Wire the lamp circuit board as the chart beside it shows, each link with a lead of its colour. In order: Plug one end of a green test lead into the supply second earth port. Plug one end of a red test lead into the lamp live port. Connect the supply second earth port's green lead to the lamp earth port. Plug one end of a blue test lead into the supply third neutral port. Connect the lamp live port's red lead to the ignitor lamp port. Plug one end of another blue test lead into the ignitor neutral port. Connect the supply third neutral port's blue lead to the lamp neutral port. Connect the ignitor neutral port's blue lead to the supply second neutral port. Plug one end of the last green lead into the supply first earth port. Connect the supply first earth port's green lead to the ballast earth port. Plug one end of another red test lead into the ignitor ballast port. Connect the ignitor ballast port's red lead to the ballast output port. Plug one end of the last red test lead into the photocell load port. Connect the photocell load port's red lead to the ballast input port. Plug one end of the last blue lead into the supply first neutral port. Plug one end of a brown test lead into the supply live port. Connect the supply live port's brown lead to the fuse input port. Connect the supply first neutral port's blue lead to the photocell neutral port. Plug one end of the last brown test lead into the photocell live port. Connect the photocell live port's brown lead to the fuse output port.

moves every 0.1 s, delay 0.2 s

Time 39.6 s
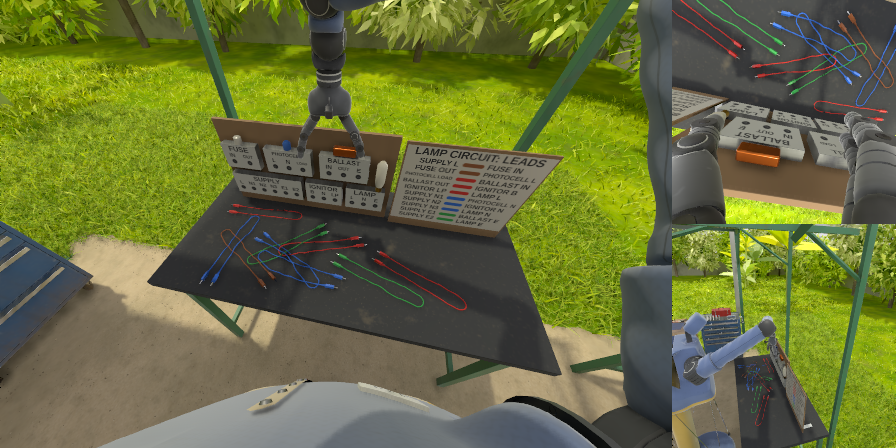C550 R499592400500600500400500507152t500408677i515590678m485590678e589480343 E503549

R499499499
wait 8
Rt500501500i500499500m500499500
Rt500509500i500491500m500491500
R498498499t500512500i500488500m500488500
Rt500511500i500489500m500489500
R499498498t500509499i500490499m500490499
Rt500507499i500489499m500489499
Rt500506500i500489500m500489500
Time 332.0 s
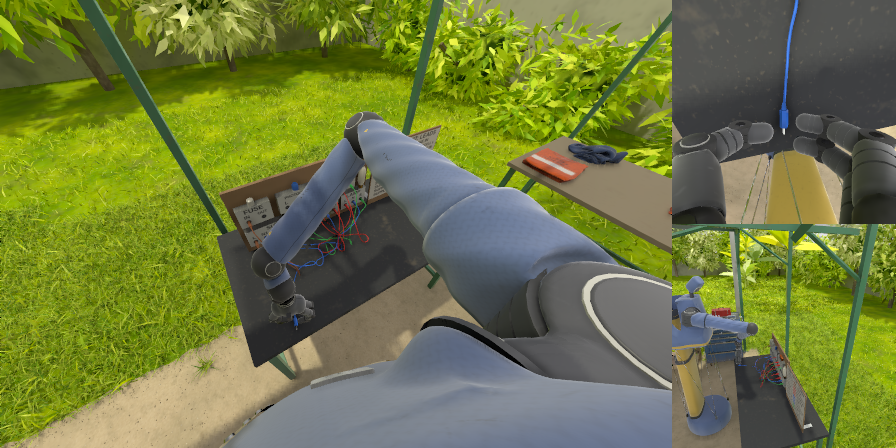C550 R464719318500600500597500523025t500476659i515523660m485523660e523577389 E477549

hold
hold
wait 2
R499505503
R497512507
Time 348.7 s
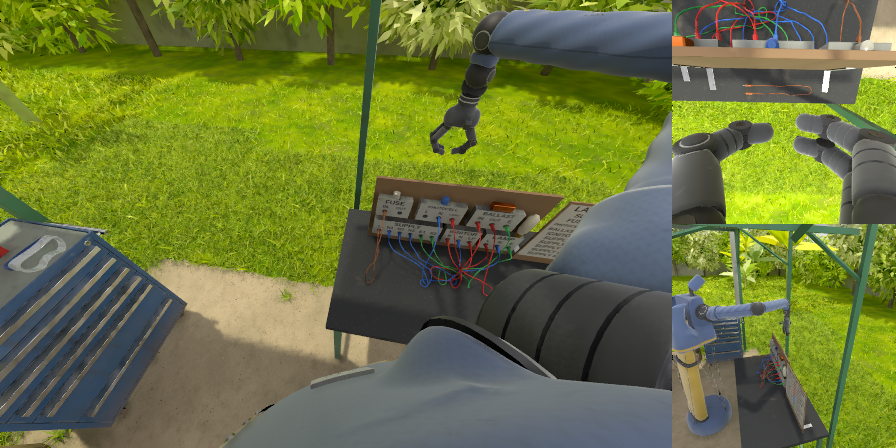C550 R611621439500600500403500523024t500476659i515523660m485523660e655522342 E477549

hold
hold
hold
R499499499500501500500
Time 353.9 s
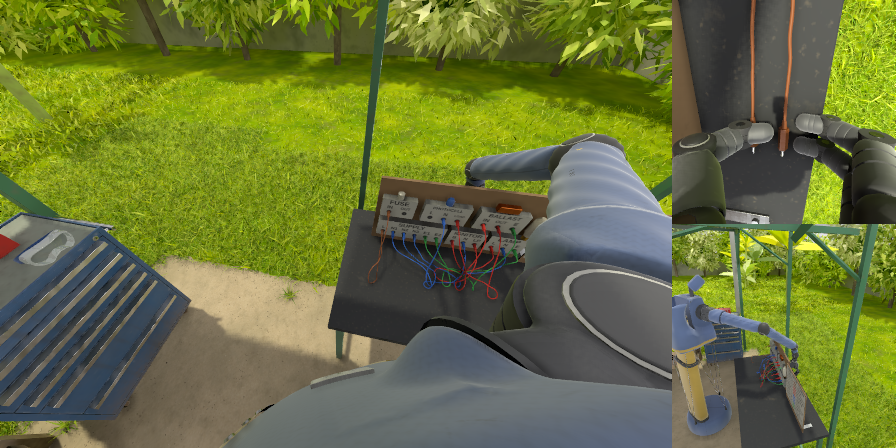C550 R657729435498599489521511597024t500477658i515523660m485523660e643576357 E477549

hold
hold
R499498498t500505501i500495500m500495500
R499496498
Rt500505501i500495500m500495500
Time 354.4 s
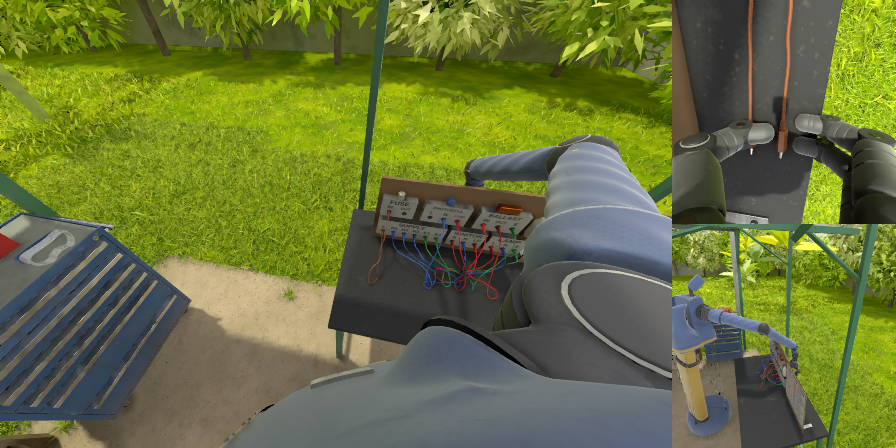C550 R657729436498599489521511597022t500478658i515522660m485522660e643576357 E477549

Rt500503500i500495500m500495500
Rt500503500i500495500m500495500
Rt500503500i500495500m500495500
Rt500503500i500495500m500495500
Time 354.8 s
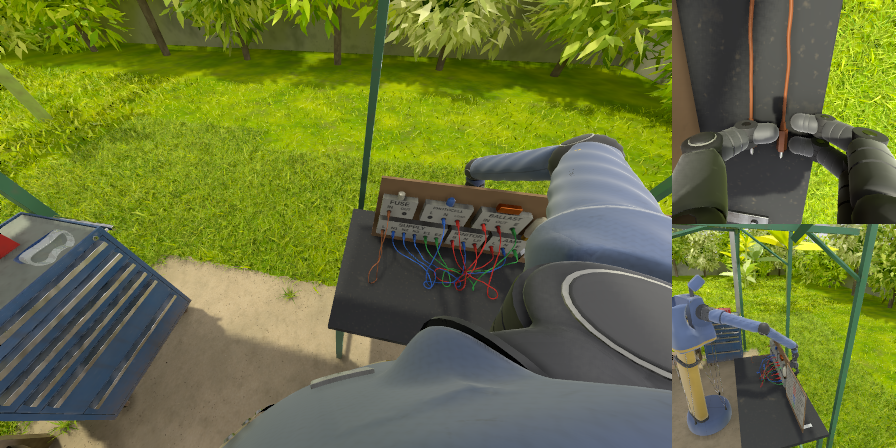C550 R657729435498599489521511597010t500483659i515515660m485515660e643575356 E477549

Rt500504500i500495500m500495500
Rt500499500i500495500m500498500
Rt500503497i500498498m500497498
R500497498t500511492i500493495m500491494
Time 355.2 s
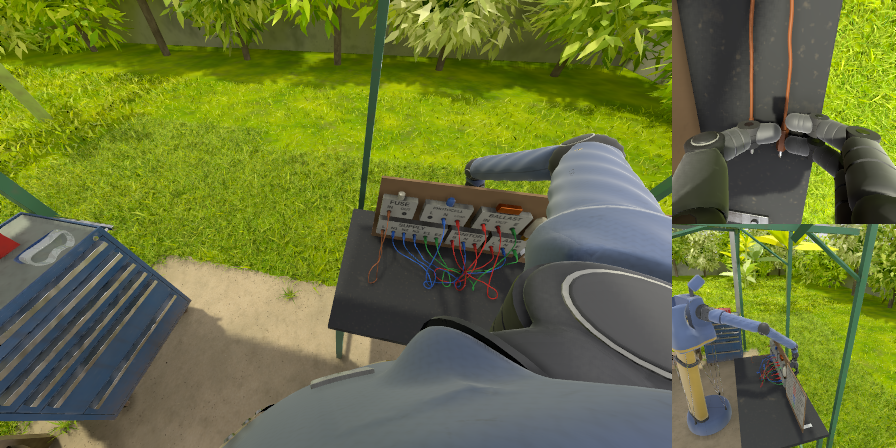C550 R657729435498599490521511597003t500485660i515510660m485512661e643575356 E477549

R500490498t500519487i500488491m500485491
R499481498t500521485i500484490m500482489
R496470499t500521486
R493460500
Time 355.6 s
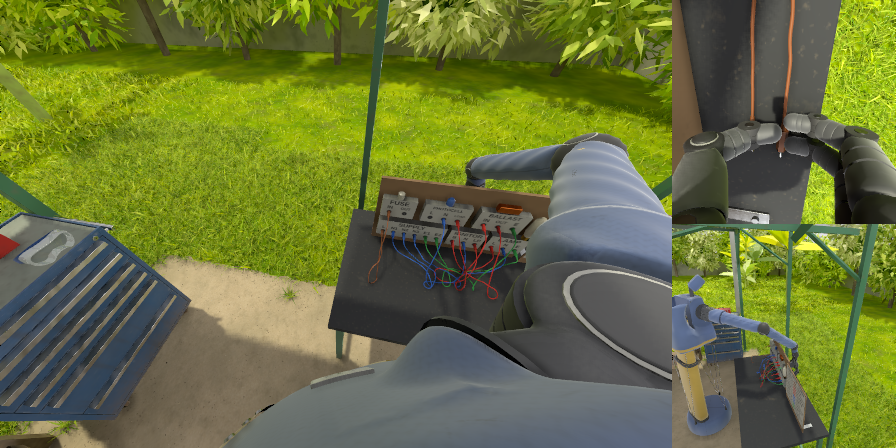C550 R657726435498599490521511597002t500486658i515509659m485511660e645573355 E477549

R488449502t500521485e506479497
R484441504i500484490m500481489e505475496
R481436505e504476498
R481434505e503479498
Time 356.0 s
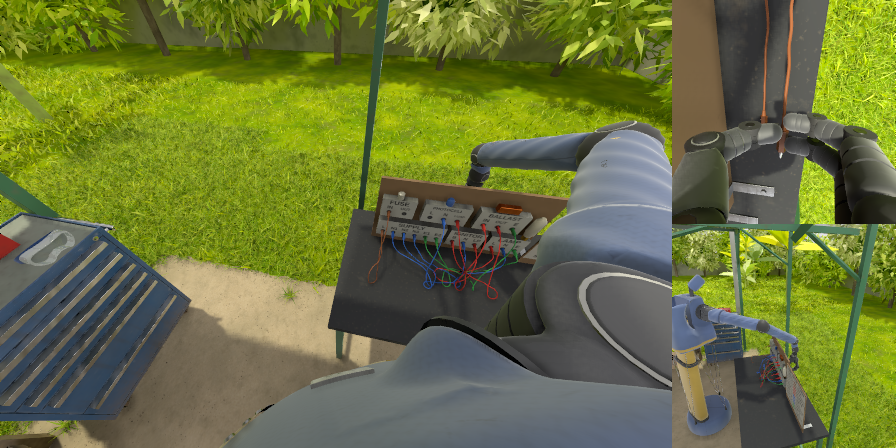C550 R653707437498600491521510597001t500486659i515508660m485512660e651563350 E477549

R480433505500500501500e505481497
R481434505e502482498
R482434504501500502500e506484496
R480432505504500504500e509484489
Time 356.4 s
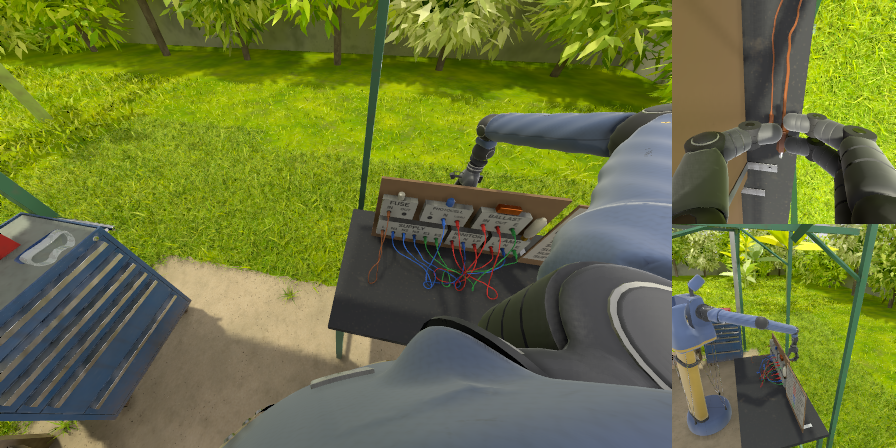C550 R646681439497600492521509597001t500486659i515508660m485512660e656554345 E477549

R481433503507500507500
R482434502511501511500
R484435501514501515500
R485435501517500517500
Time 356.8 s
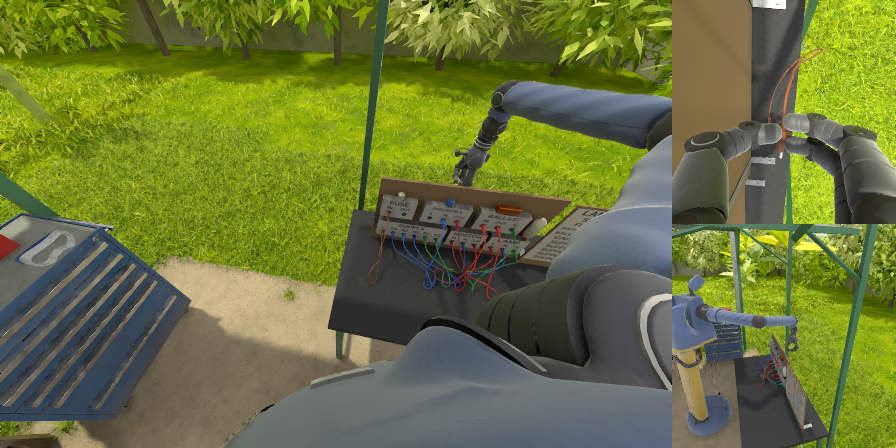C550 R638654442488599503520500598001t500486659i515508660m485512660e666549334 E477549

R486434501518500518500
R486433499519500518500
R487432499519499518500e521517455
R488433498518499516500e517519461
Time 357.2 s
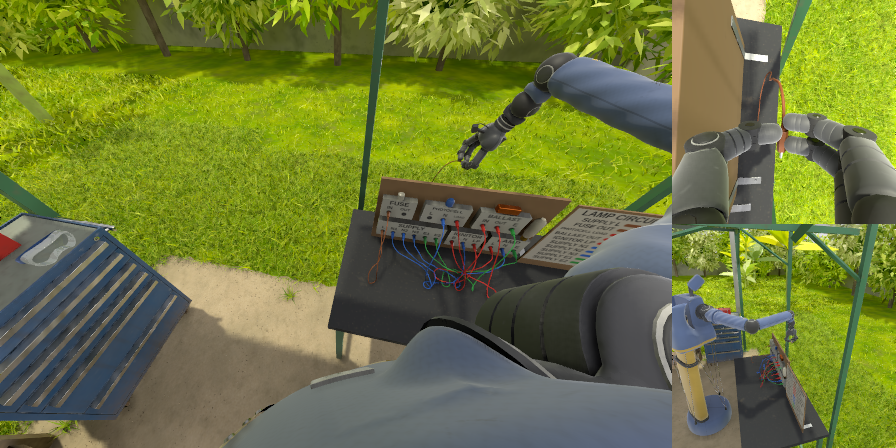C550 R631628444467590527523480595001t500486659i515508660m485512660e677553313 E477549

R489432498517499515500
R491432496516498513500
R492433495515498511500
R491432496515498510500e505513482
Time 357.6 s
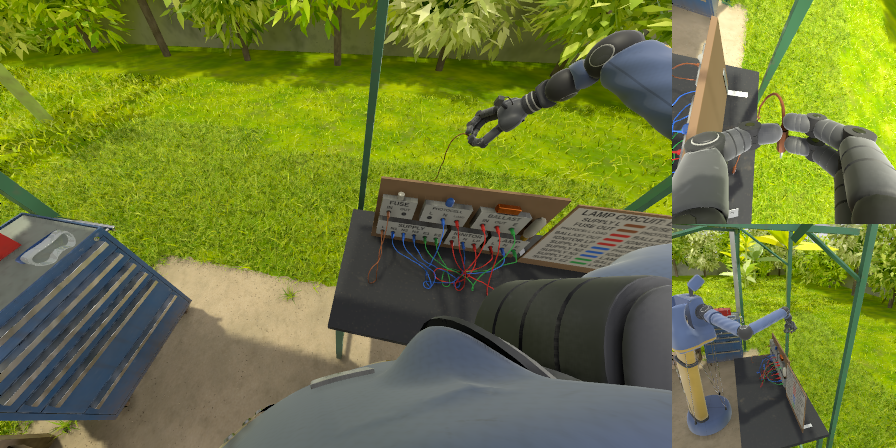C550 R627600444450573546527462589001t500486659i515508660m485512660e683560298 E477549

R490432496514497508500e502512489
R491433496513497507500
R491433496513497506500
R491434496513498505500
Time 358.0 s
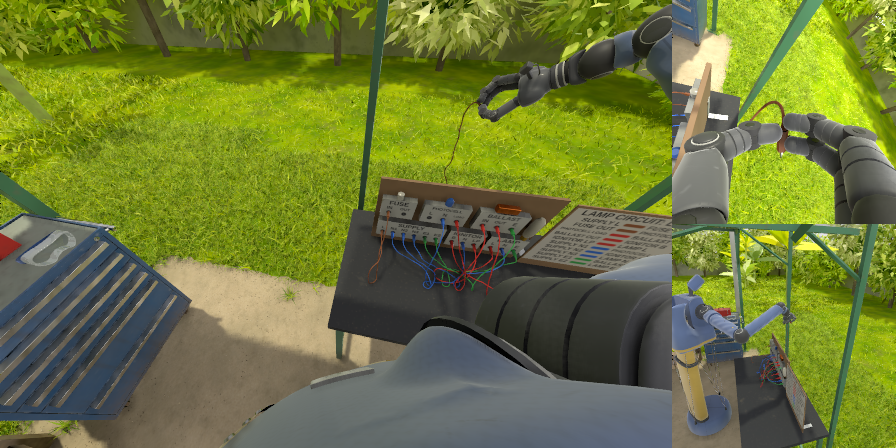C550 R623572443442557558529448581001t500486659i515508660m485512660e684564293 E477549

R491433496512498504500
R491432496511498504500e497500507
R490433496511498504500
R490432496512498503500
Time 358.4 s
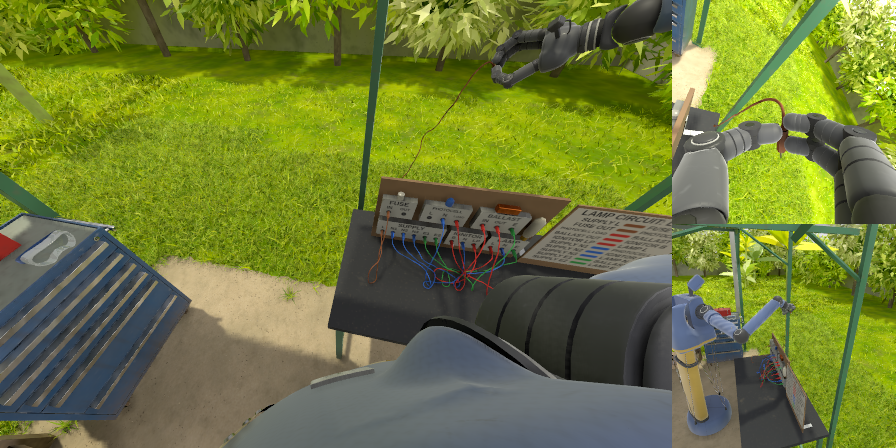C550 R620545443437544564530437572001t500486659i515508660m485512660e684564294 E477549

R490433496512499503500
R491432495512499503500
R490433495511499503500
R490432496511499503500e494490515
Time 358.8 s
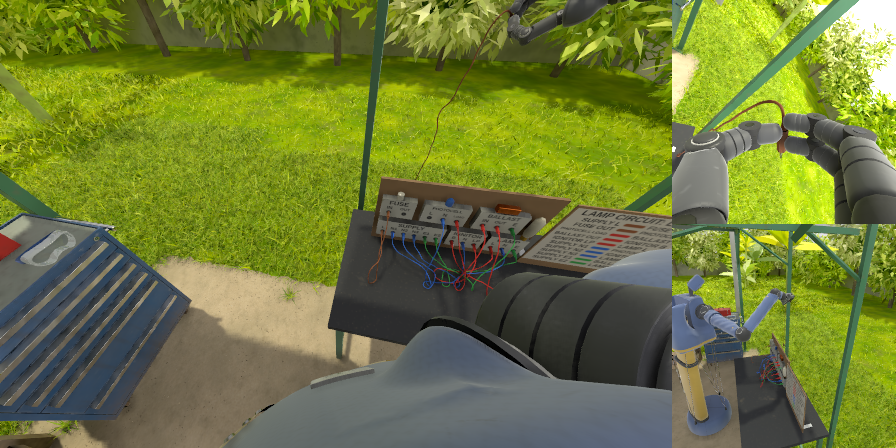C550 R616518442435530569531427561001t500486659i515508660m485512660e683560298 E477549

R491434496510500503500
R491437496510500503500
R491443496509500502500
R493452496507501502500
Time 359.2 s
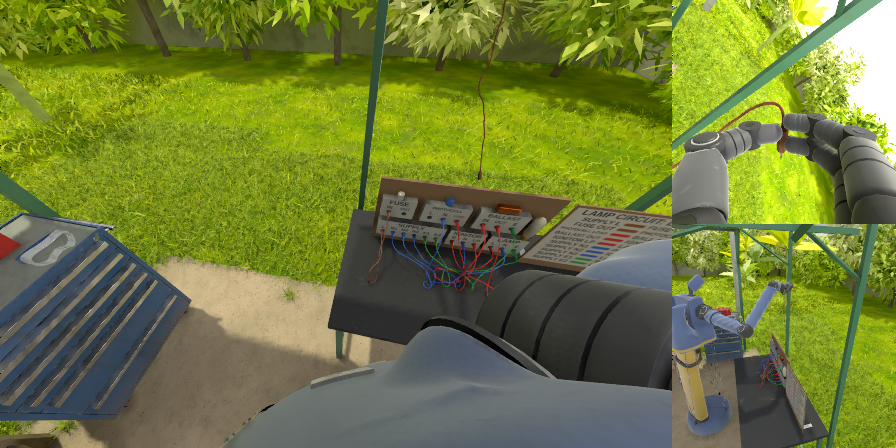C550 R613490441433518572533421551001t500486659i515508660m485512660e681554305 E477549

R495463496506501502500
R496472496505500502500
R497481497
R497488498
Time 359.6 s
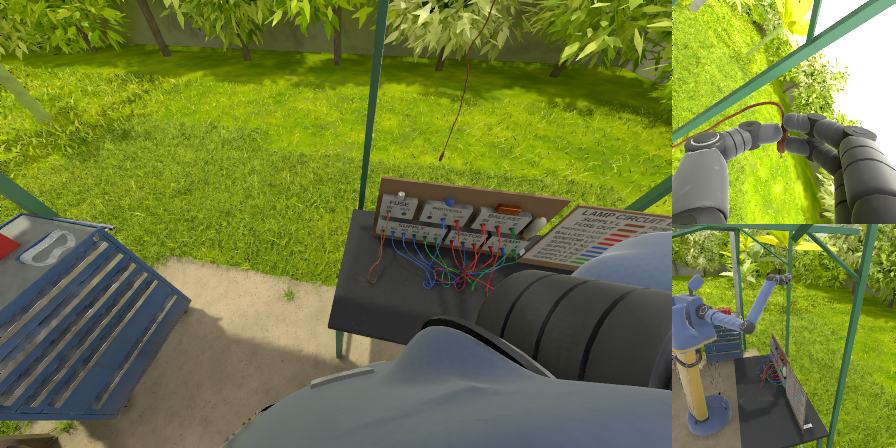C550 R611474441433510574535417544001t500486659i515508660m485512660e679549309 E477549

R498494498
R498497498501501500500
R499498497
hold
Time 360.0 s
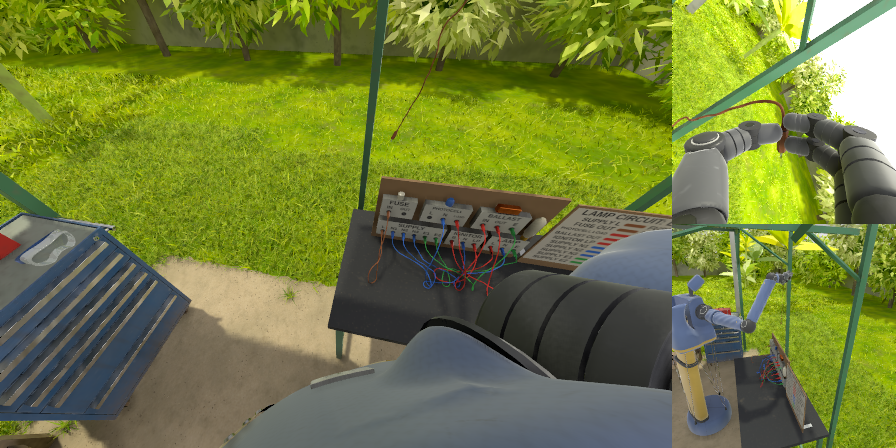C550 R610471441433509574536417543001t500486659i515508660m485512660e679548310 E477549

hold
hold
R498499498
hold
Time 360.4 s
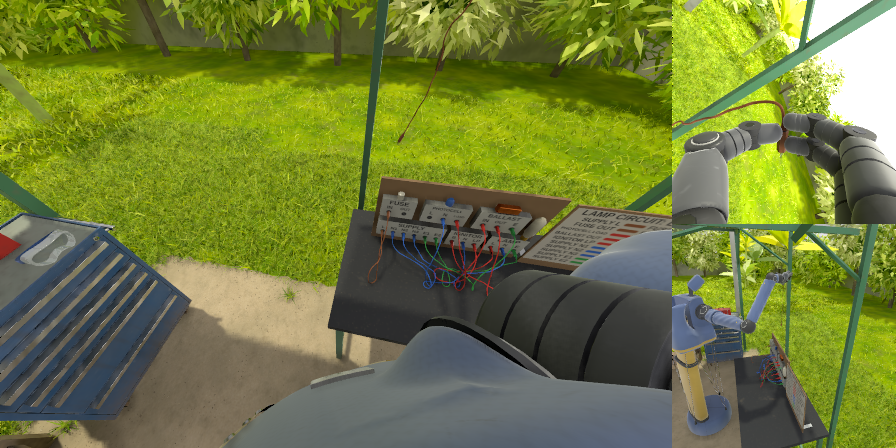C550 R611471441434509574536417542001t500486659i515508660m485512660e679548310 E477549

R498498497
hold
hold
hold
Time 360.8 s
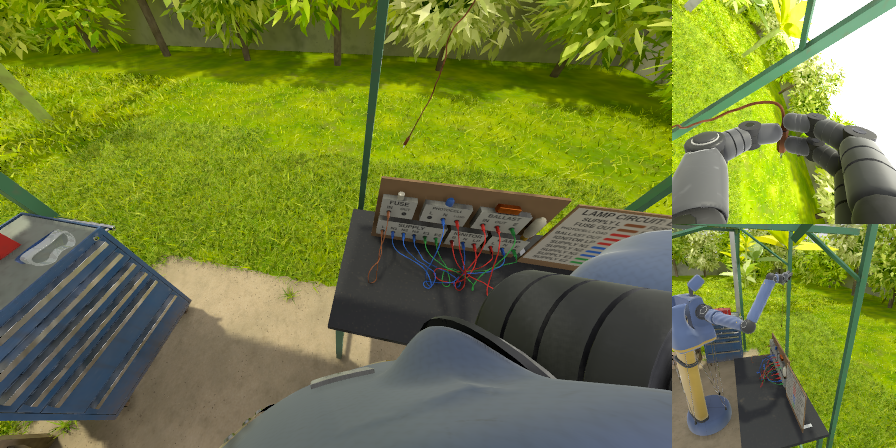C550 R610472441434509574536417542001t500486659i515508660m485512660e679548310 E477549

hold
hold
B500500494
B500500484
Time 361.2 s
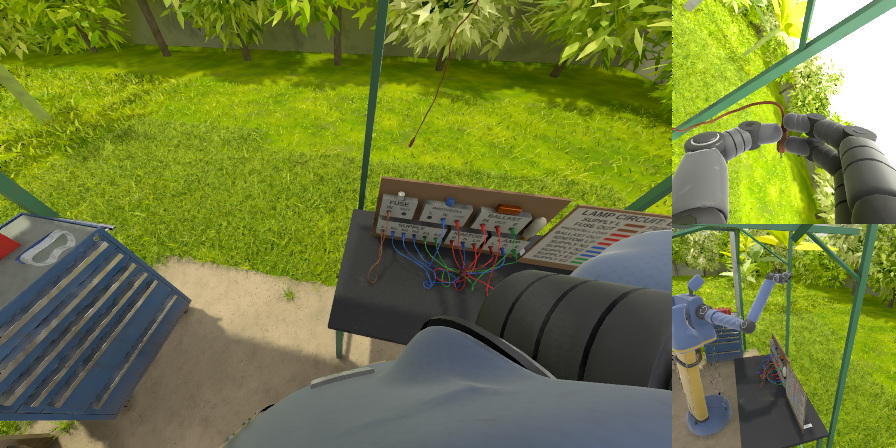C550 R610471441434509574536417542001t500486659i515508660m485512660e679548310 E477549

B500500471
R501498495 B500500459
B500500448
B500500439
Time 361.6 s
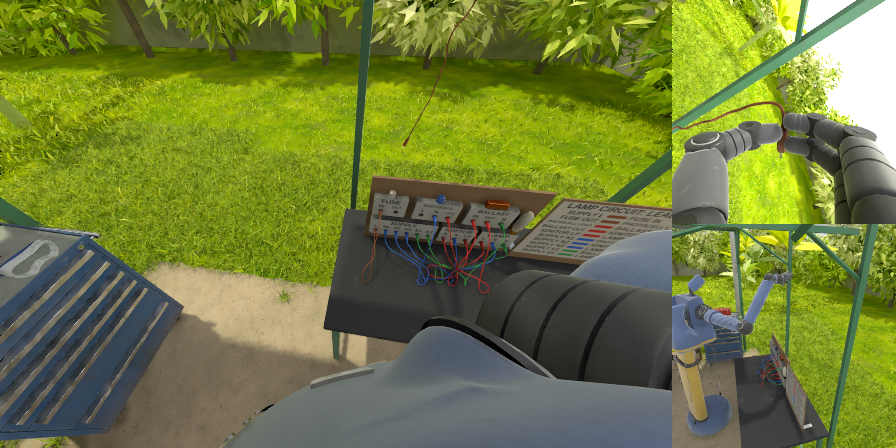C550 R611472440434509574536417542001t500486659i515508660m485512660e680548309 E477549

B500500432
B500500425
B500500422
B500500418
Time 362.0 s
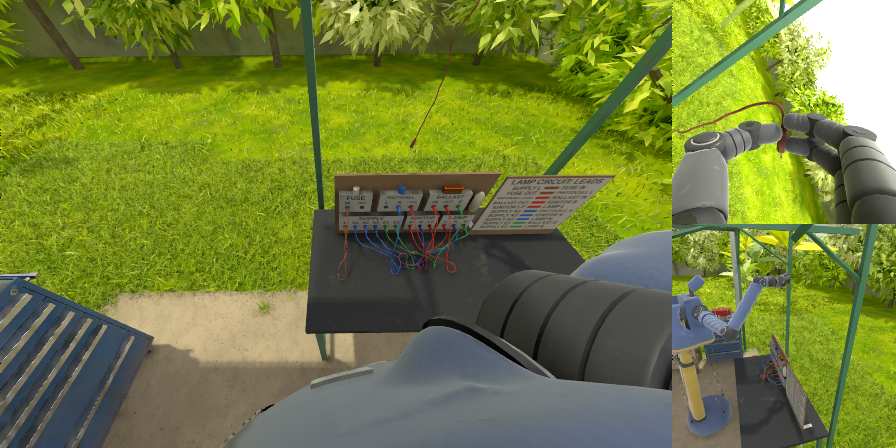C550 R610472440434509574536417542001t500486659i515508660m485512660e679548309 E477549

B500500419
B500500420
B500500425
B500500431
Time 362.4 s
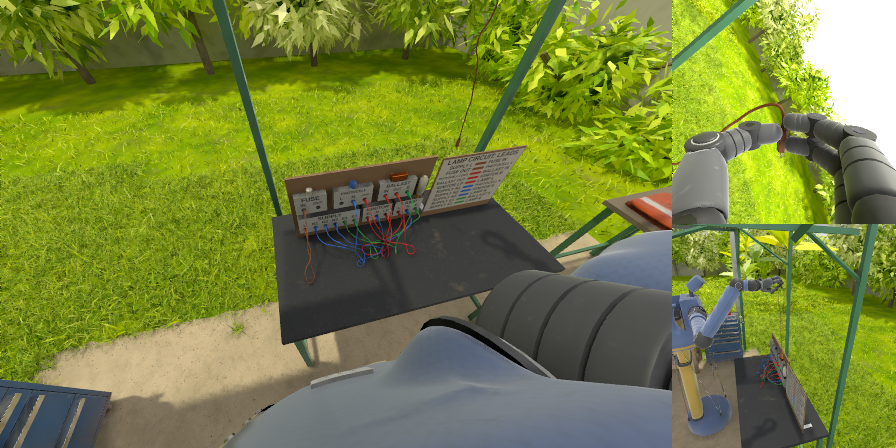C550 R610472440433509574536417542001t500486659i515508660m485512660e679548310 E477549

B500500440
B500500448
B500500460
B500500472
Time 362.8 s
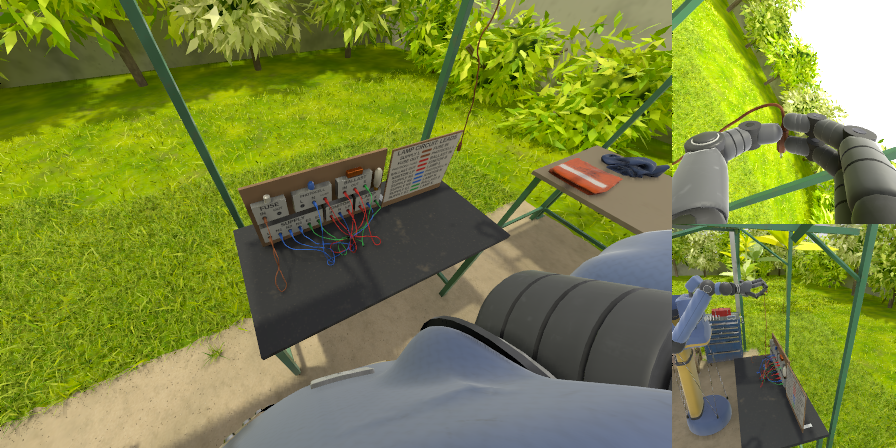C550 R610472441433509574536417542001t500486659i515508660m485512660e678548310 E477549

B500500485
hold
hold
hold
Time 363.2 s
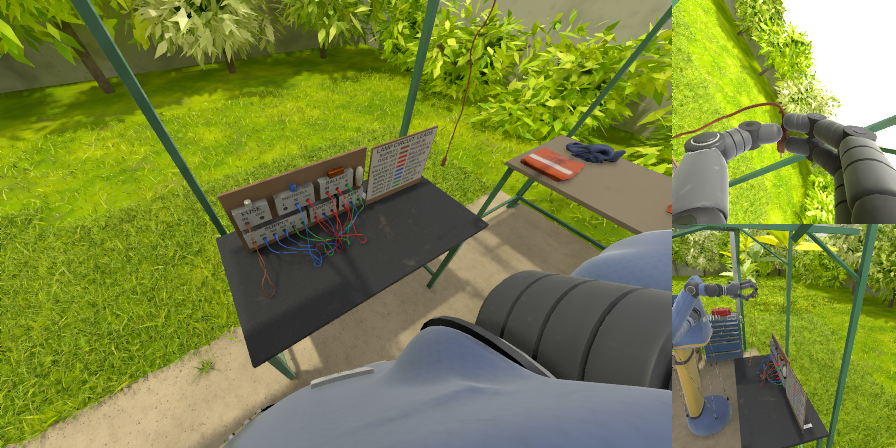C550 R610472441434509574536417542001t500486659i515508660m485512660e679548310 E477549

hold
hold
hold
hold
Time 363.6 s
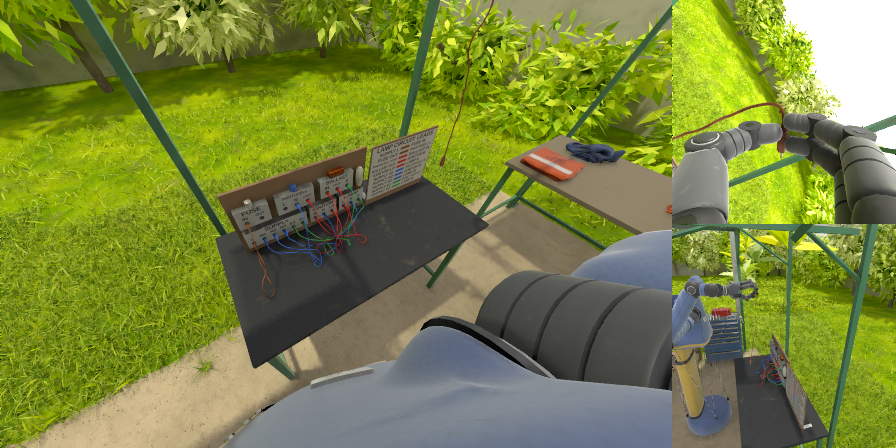C550 R610472441434509574536417542001t500486659i515508660m485512660e679548310 E477549

hold
hold
hold
hold
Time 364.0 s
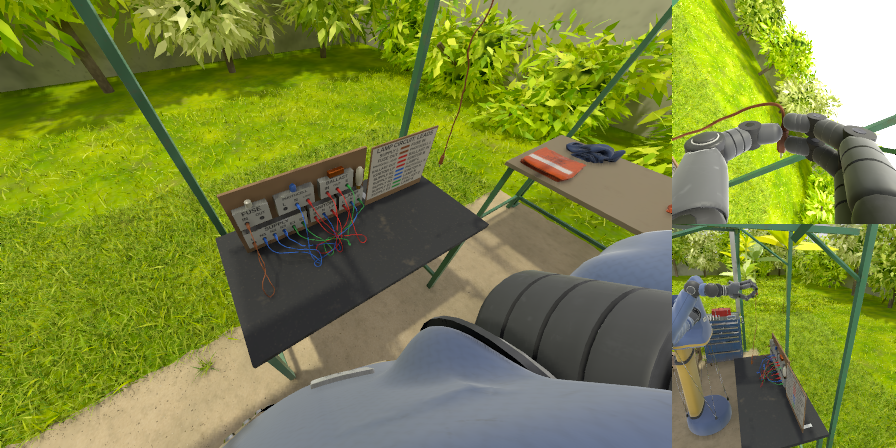C550 R610472441434509574536417542001t500486659i515508660m485512660e679548310 E477549

hold
hold
hold
hold
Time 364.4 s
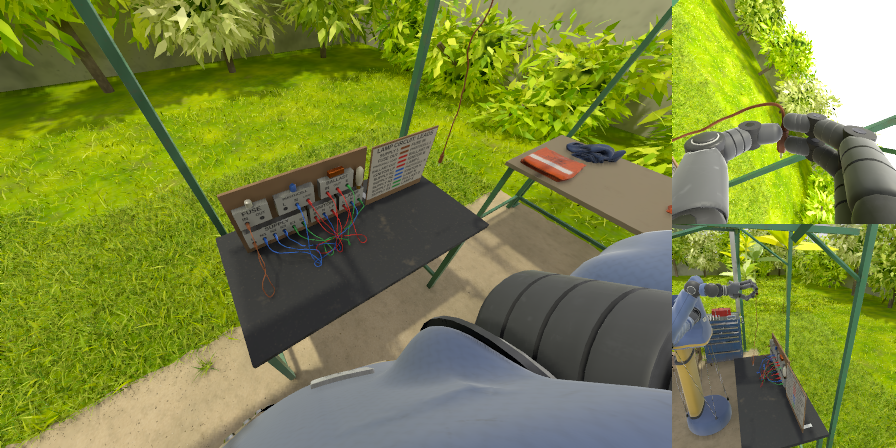C550 R610472441434509574536417542001t500486659i515508660m485512660e679548310 E477549

hold
hold
hold
hold
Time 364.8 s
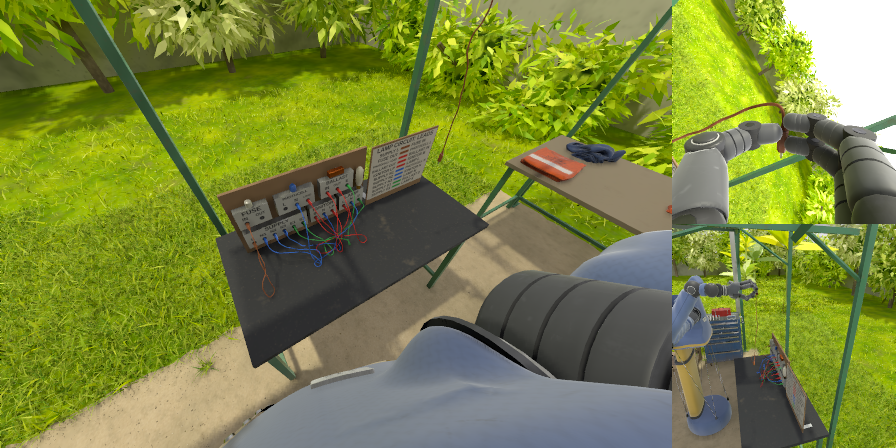C550 R610472441434509574536417542001t500486659i515508660m485512660e679548310 E477549

hold
hold
hold
hold
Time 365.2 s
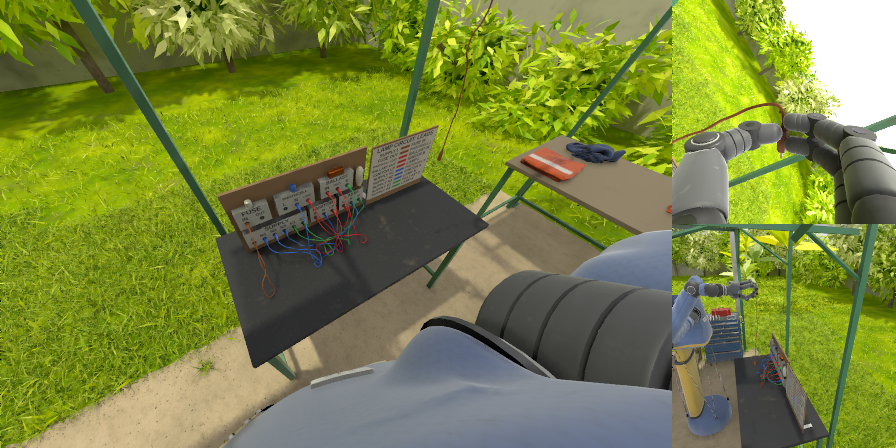C550 R610472441434509574536417542001t500486659i515508660m485512660e679548310 E477549

hold
hold
hold
hold
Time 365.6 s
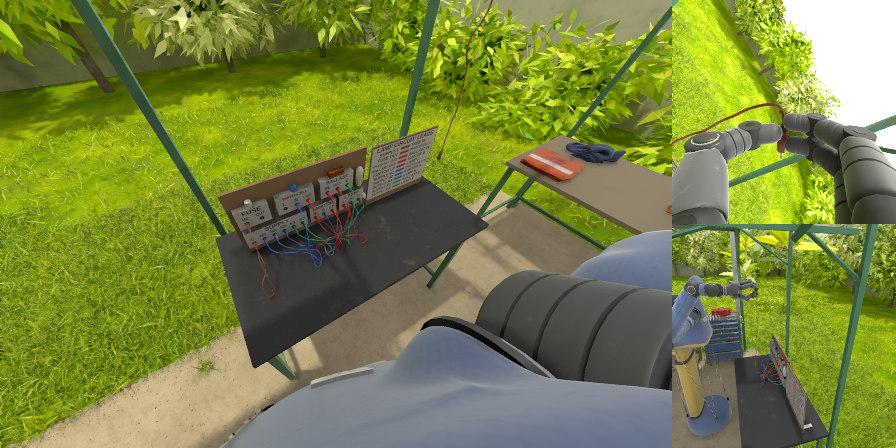C550 R610472441434509574536417542001t500486659i515508660m485512660e679548310 E477549

hold
hold
hold
hold
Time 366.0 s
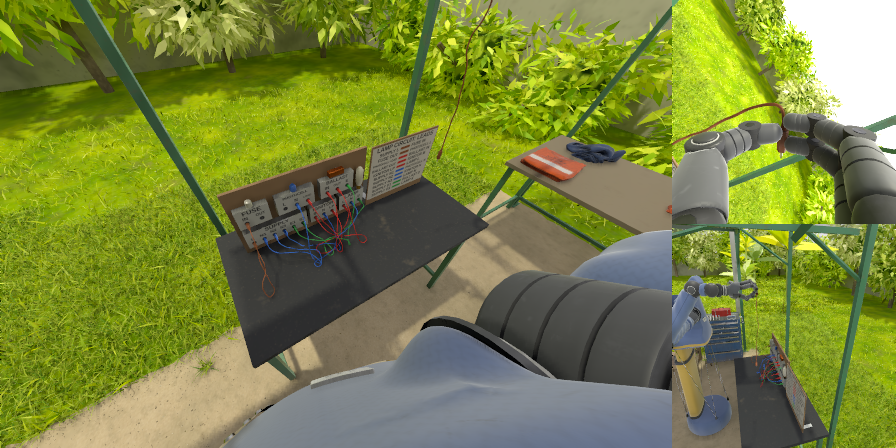C550 R610472441434509574536417542001t500486659i515508660m485512660e679548310 E477549

hold
hold
hold
hold
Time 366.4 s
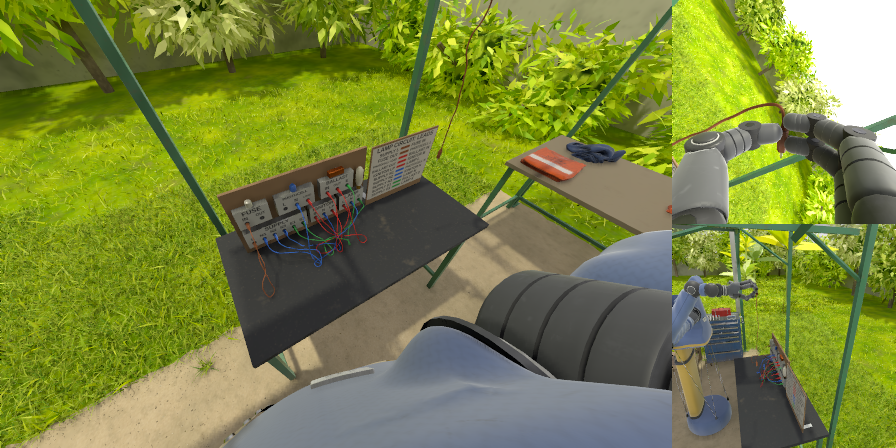C550 R610472441434509574536417542001t500486659i515508660m485512660e679548310 E477549

hold
hold
hold
hold
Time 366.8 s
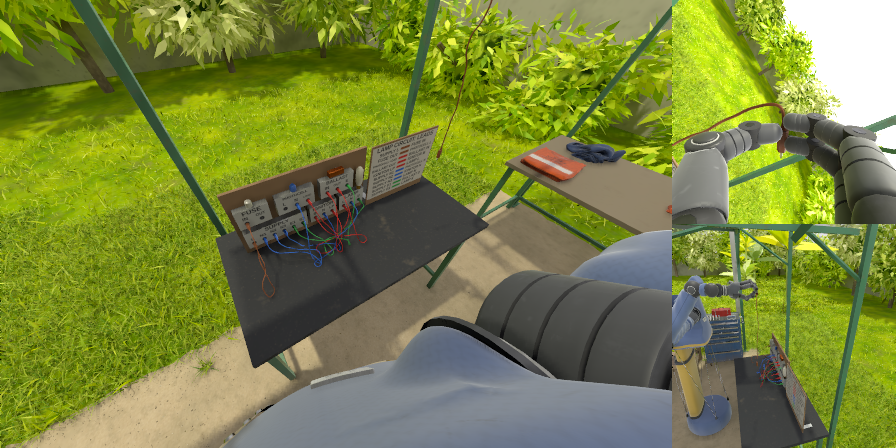C550 R610472441434509574536417542001t500486659i515508660m485512660e679548310 E477549

hold
hold
hold
hold
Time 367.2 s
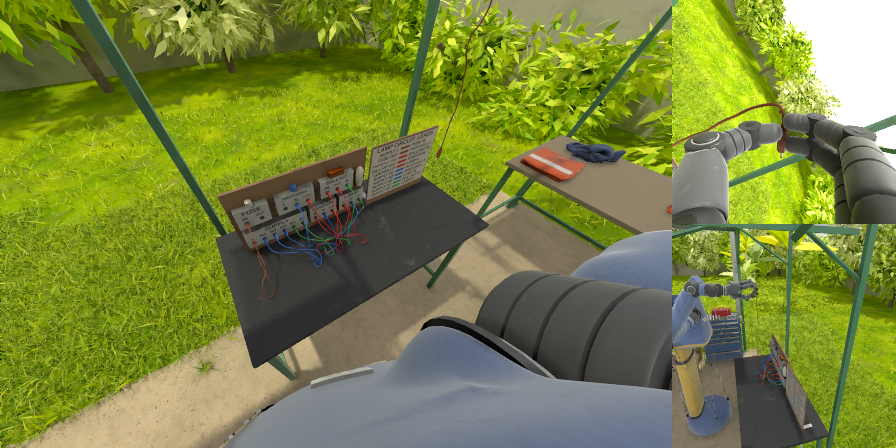C550 R610472441434509574536417542001t500486659i515508660m485512660e679548310 E477549

hold
hold
hold
hold
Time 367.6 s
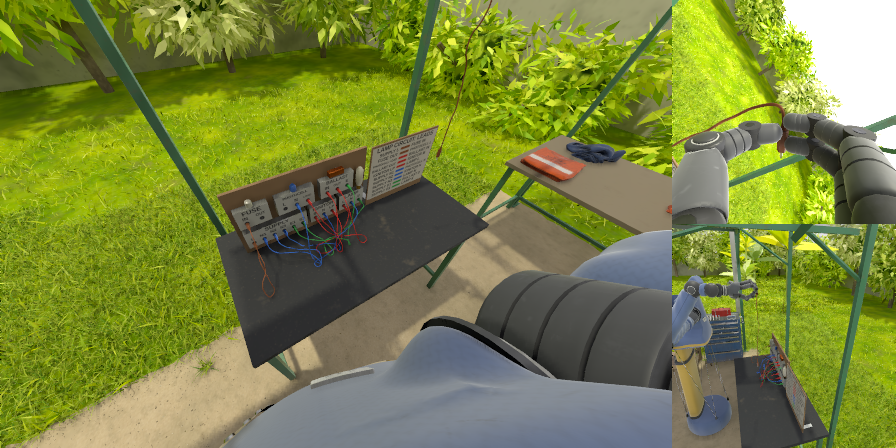C550 R610472441434509574536417542001t500486659i515508660m485512660e679548310 E477549

hold
hold
hold
hold
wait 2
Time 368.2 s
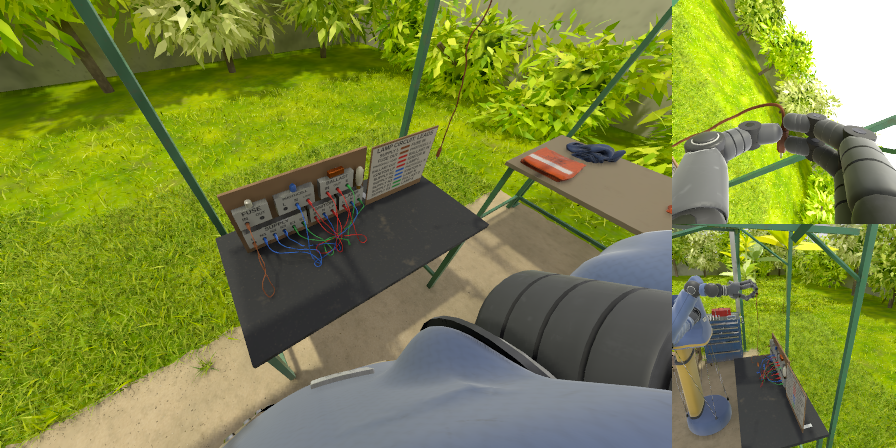C550 R610472441434509574536417542001t500486659i515508660m485512660e679548310 E477549

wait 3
R495504494
R491511490500499499500
R485521484500498498500
R480529479501497497500
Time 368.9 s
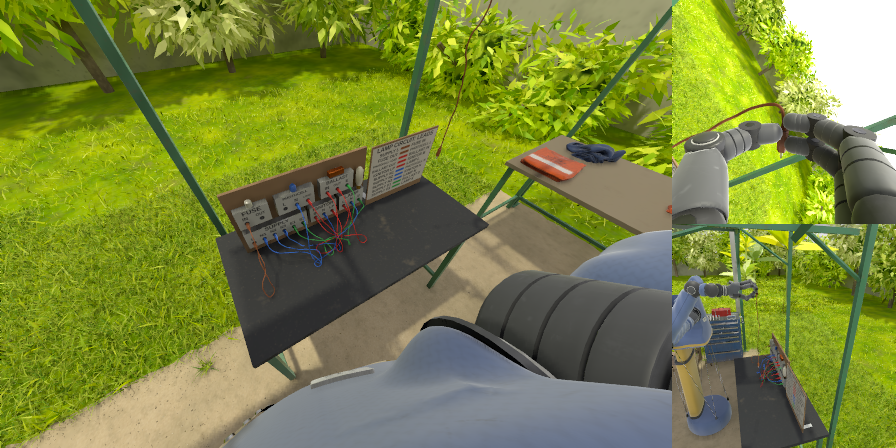C550 R609473440434509574536417542001t500486659i515508660m485512660e680550308 E477549

R474537474501497497500
R470543470501496496500
R468547467500496496500e509528470
R468547467500495496500e507528473
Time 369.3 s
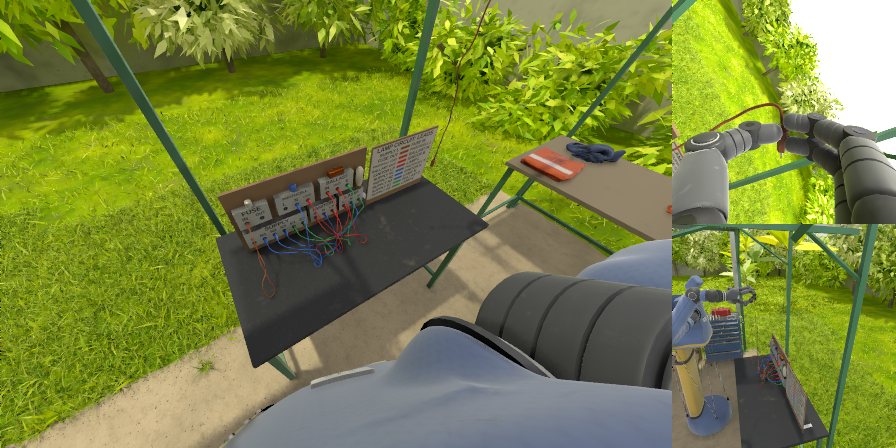C550 R600487431432511572531415542001t500486659i515508660m485512660e683558299 E477549

R467548468501495496500e506527473
R467548469501495496500
R468549469500495495500
R468548468500494495500e504520473
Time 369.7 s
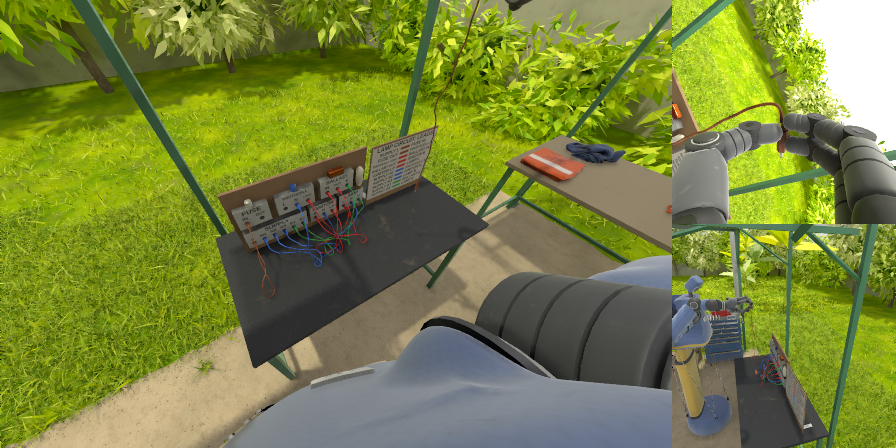C550 R587507419429514569524413543001t500486659i515508660m485512660e686569288 E477549

R468548468501493494500e502518478
R468547468501492492500e502514480
R469547470501492492500e502511480
R468548470501492492500e501510483
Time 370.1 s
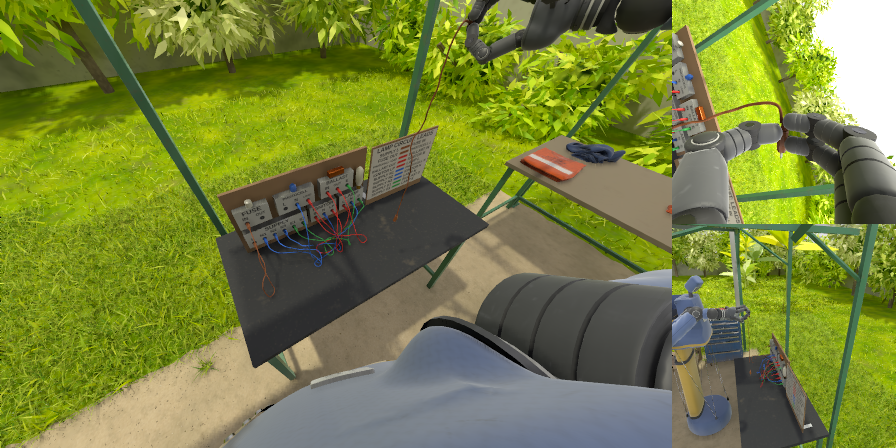C550 R574528407425519563514411543001t500486659i515508660m485512660e687575279 E477549

R468548471501492492500e501508485
R467549473501492491500e501504489
R467551476501491490500e501499494
R467551478501490490500e501495498
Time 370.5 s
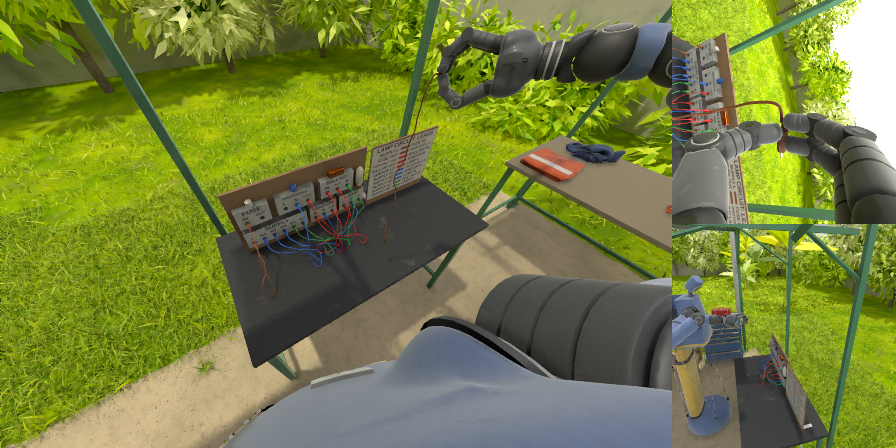C550 R560548396422527556499410543001t500486659i515508660m485512660e687578274 E477549

R467551481501489488500e500491508
R467551483502487486500e499484518
R466552485502486485500e498479526
R466551486502487485500e496478531
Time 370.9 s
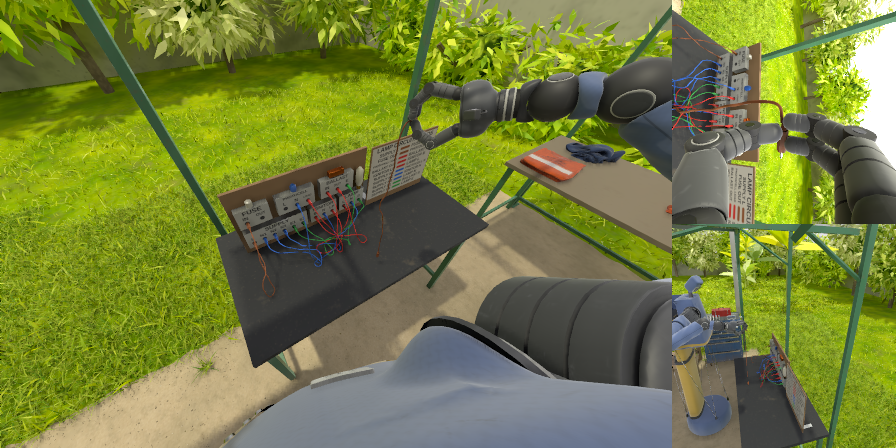C550 R547571387419539545478410539001t500486659i515508660m485512660e687574278 E477549

R465552486502487485500e493476538
R465552487502486484500e490473544
R466551488502485483500e484473553
R466548490502485482500
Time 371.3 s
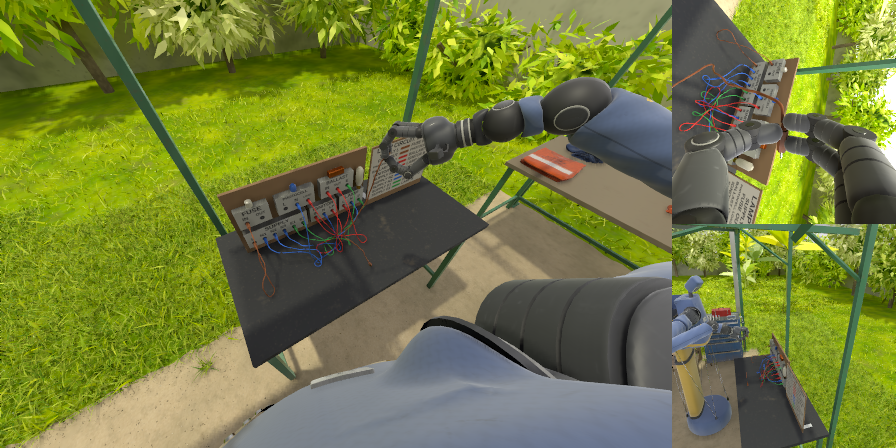C550 R533593382422555531453417530001t500486659i515508660m485512660e685563295 E477549

R467542493502486483500
R468538495502486484500
R468535498503487485500
R468532500503489486500
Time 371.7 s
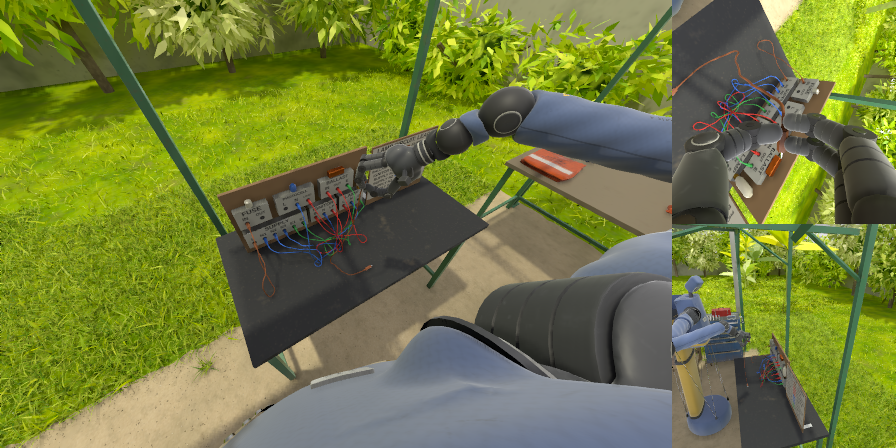C550 R519614378432572516430430515001t500486659i515508660m485512660e673550322 E477549

R468530502502489486500e453475560
R468529505502490486500e447479559
R466527507503490486500e444490557
R465526508503489486500e439499555
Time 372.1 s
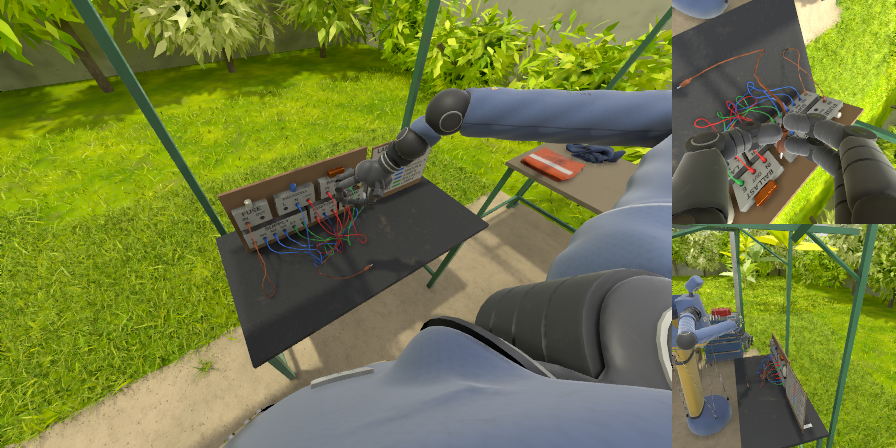C550 R507628379445583508416445500001t500486659i515508660m485512660e653540348 E477549

R465525509503489487500
R465523511503490487500
R466524511503491487500
R465523511503491487500
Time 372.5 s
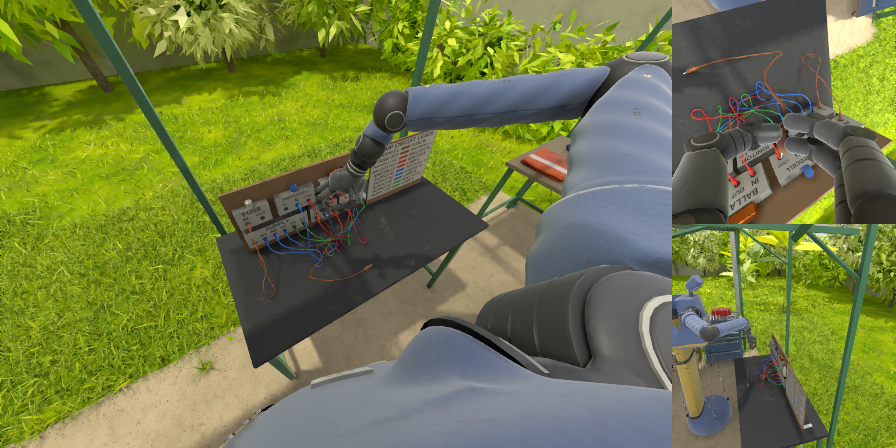C550 R494641383461592503409462484001t500486659i515508660m485512660e627539370 E477549

R464523512503490487500e424493533
R463523513504490487500e421494529
R464524513504490487500e422497524
R464525512504489487500e421499519
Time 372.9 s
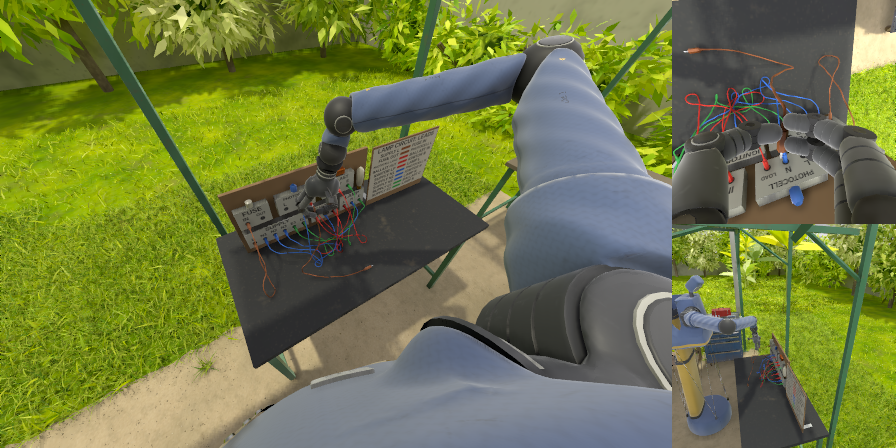C550 R480651389479598502407480470001t500486659i515508660m485512660e596536385 E477549

R464526513504489486500
R468524513504490487500
R472522514503491489500
R479522516503494493500
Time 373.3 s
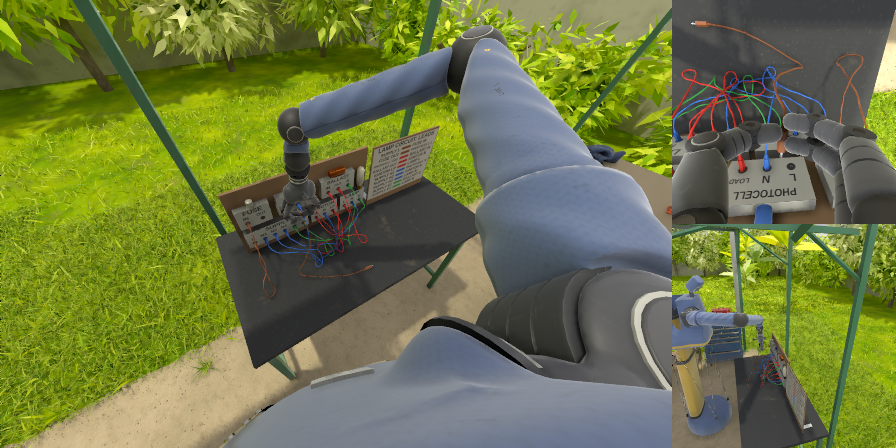C550 R466661396497600504411500455001t500486659i515508660m485512660e564535391 E477549

R484522517502497497500
R489520516
R491516514501500500500e486512501
R493511510e488506500
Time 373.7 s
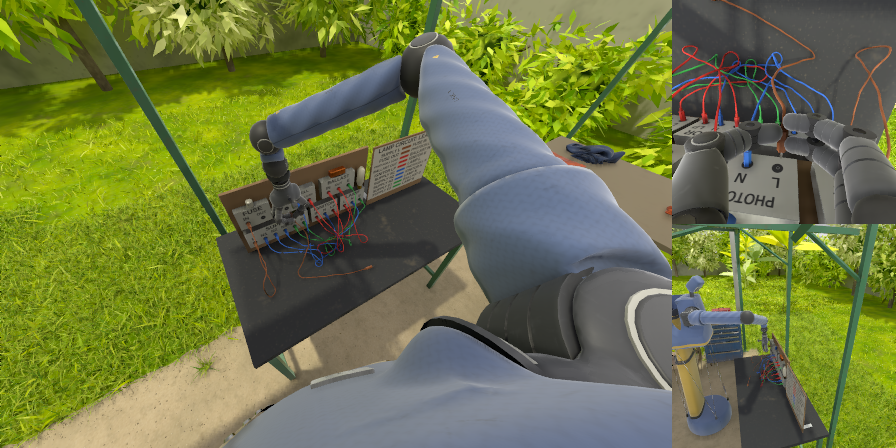C550 R459671403506600506415508448001t500486659i515508660m485512660e550540393 E477549

R495506504e493505500
R498501501
R499498499
hold
